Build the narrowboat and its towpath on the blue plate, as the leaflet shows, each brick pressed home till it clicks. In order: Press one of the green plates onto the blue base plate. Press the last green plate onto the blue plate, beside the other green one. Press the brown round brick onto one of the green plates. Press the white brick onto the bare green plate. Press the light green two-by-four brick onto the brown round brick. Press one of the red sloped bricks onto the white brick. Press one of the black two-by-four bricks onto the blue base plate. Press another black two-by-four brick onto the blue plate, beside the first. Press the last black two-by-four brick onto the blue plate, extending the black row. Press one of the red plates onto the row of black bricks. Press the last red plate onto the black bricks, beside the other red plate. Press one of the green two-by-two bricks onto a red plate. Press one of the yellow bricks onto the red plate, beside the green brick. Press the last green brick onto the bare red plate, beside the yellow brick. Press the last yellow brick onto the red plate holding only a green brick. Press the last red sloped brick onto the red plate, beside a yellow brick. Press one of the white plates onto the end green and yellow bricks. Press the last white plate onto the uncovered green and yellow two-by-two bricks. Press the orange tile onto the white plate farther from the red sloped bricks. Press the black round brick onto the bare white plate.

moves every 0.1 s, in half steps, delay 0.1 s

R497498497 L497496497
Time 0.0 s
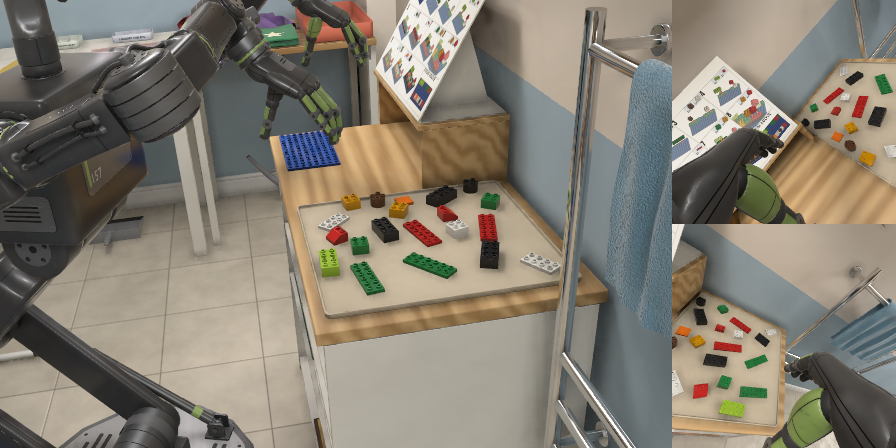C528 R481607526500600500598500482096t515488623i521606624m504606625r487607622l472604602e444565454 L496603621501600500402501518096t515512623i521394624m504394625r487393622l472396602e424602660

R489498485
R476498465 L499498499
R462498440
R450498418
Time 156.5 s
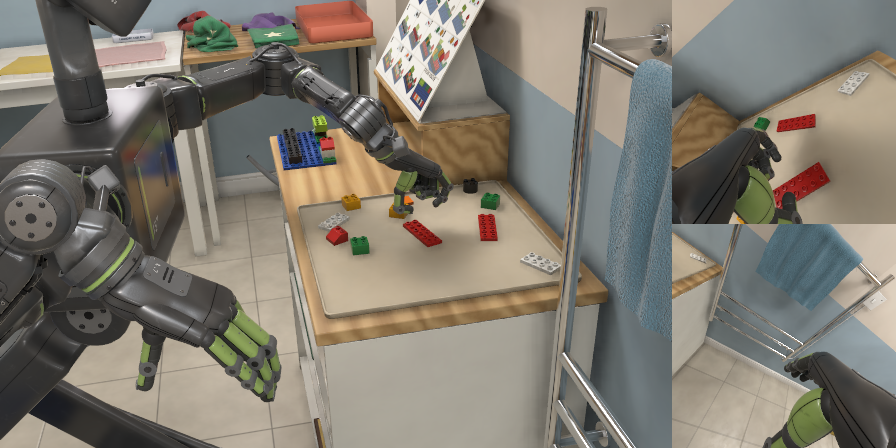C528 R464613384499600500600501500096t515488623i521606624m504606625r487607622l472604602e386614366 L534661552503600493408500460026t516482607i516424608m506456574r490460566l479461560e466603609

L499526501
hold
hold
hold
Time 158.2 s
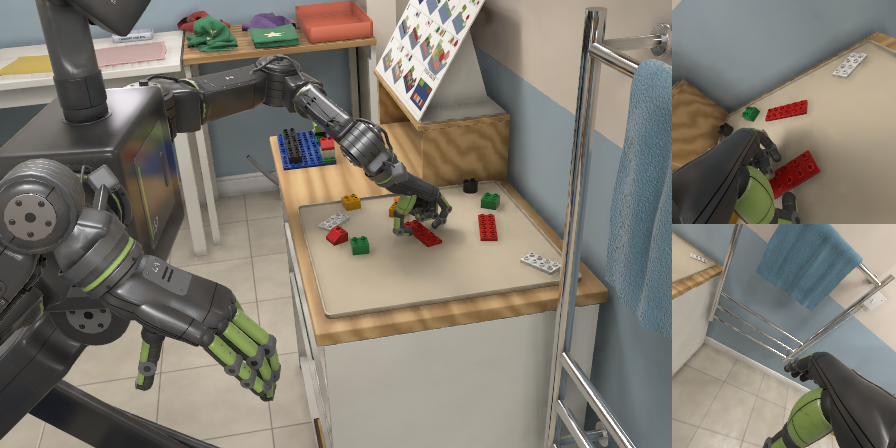C528 R463613384500600500600500500096t515488623i521606624m504606625r487607622l472604602e386614366 L534671551503600492408500460026t516482607i516424608m506456574r490460566l479461560e467609608

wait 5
L500502500
hold
Li500499500
hold
hold
Lt500495500i500504501
hold
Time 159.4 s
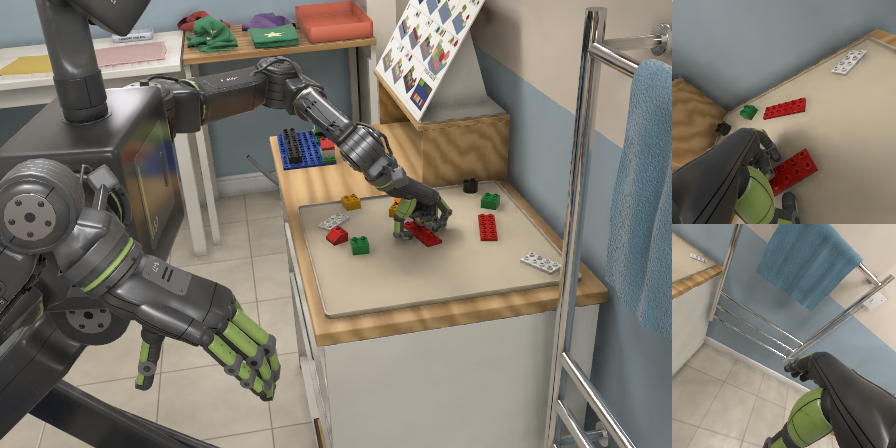C528 R463613384500600500600500500096t515488623i521606624m504606625r487607622l472604602e386614366 L534672551504600492408500460026t516481606i516424607m506456574r490460566l479461560e467610608

Li501505500
Li501505500
Li501505500
Lt500503500i500505500
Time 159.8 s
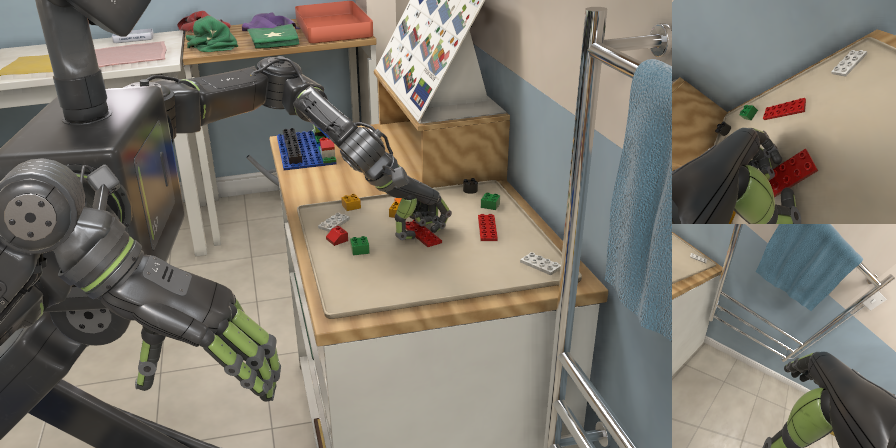C528 R463613384500600500600500500096t515488623i521606624m504606625r487607622l472604602e386614366 L534672551504600492408500460019t516477606i517429607m506456574r490460566l479461560e467610608

Lt500505500i500505500
Lt500504500i500505500
Li501505500
L499502501i501505500
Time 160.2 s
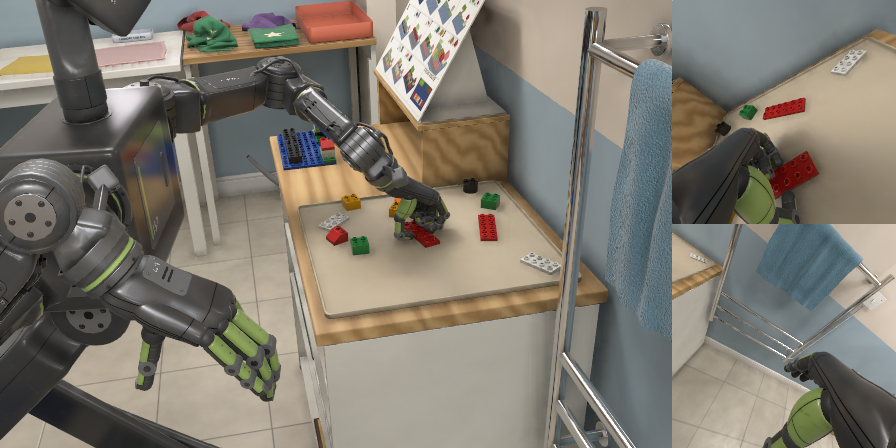C528 R463613384500600500600500500096t515488623i521606624m504606625r487607622l472604602e386614366 L534672551504600492408500460020t516480606i517434607m506456574r490460566l479461560e467610608

Li501505500
Lt500499500i500501500
Lt500496500i500502499m500500498r500500498l500500498
Lt500495499i500503498m500500497r500500497l501500497
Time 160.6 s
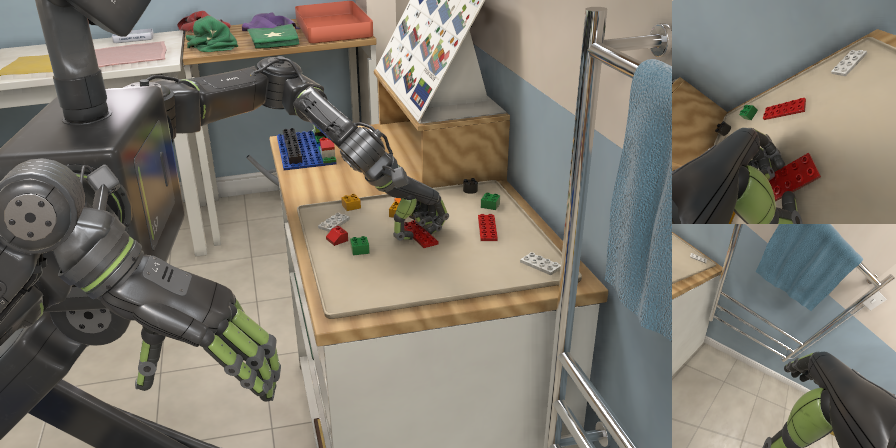C528 R463613384500600500600500500096t515488623i521606624m504606625r487607622l472604602e386614366 L534672551504600492408500460019t516481606i518437608m506456574r490460566l479461559e467610608

Lm500500497r500500497
Lt501496499i501506498m500500497r500500497l501499497
L503502503500498500500m500500497r500500497
Lm500500497r500500497l500500498
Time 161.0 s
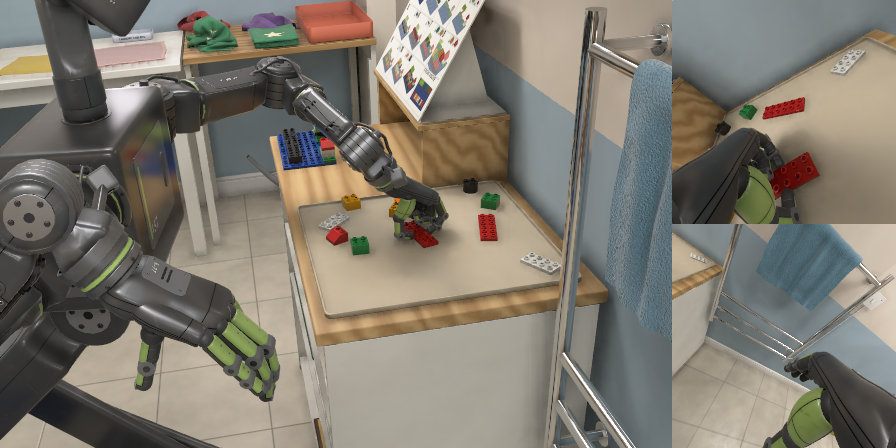C528 R463613384500600500600500500096t515488623i521606624m504606625r487607622l472604602e386614366 L534672551503600492408500460017t516478607i518435608m506456570r490460562l479460556e467610608

Lm500500497r500500497l500500498
L503492503
L503476503t500497498m500500497r500499497l500499498
L500450506
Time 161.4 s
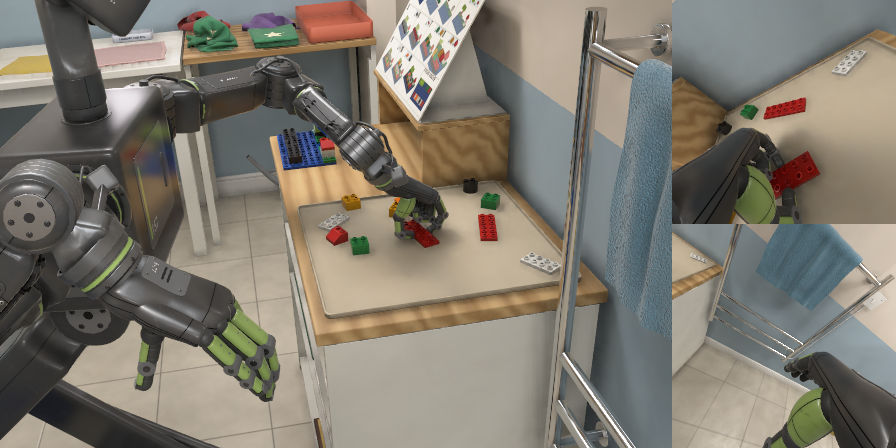C528 R463613384500600500600500500096t515488623i521606624m504606625r487607622l472604602e386614366 L534671551503600492409500460016t517477607i518435608m506456566r490460559l479460553e467610608

L495426515500502500500
L483426535m500499498r499499499l500499499
L469444564497502500500
L458468584497504500500
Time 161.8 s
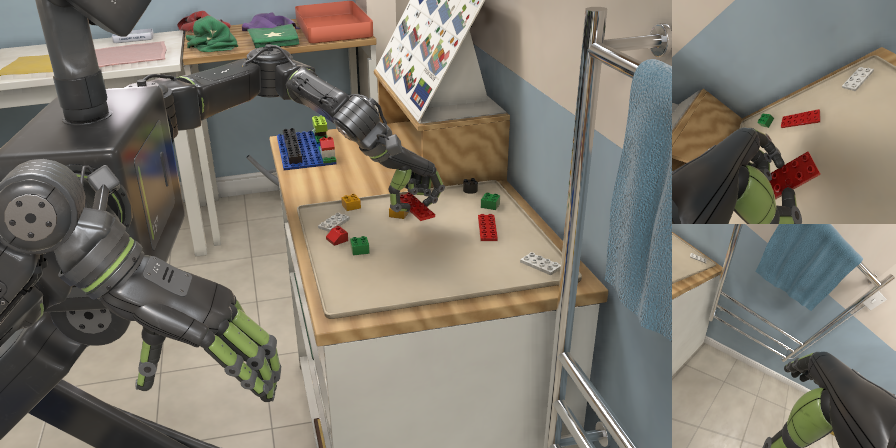C528 R463613384499600500600501500096t515488623i521606624m504606625r487607622l472604602e386614366 L531658556504600492408500461017t517477607i518435608m506456563r490459557l478458552e463605612

L453486594497504500500r500498499
L452496593497504500500
L452500593497504500500
L453500594497504500500
